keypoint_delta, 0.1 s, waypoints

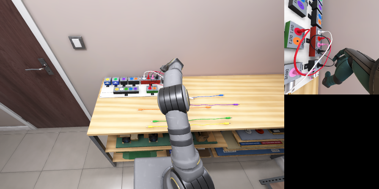R 178 500 672, 39 85 36, -61 -5 79, 24, tips 13 14 91, 13 65 92, 6 36 62. Base. Camera 645, 0 73 68, 100 0 0

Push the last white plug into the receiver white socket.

R566540484518494419560498446t500500500i500500500m500501499 B500500500
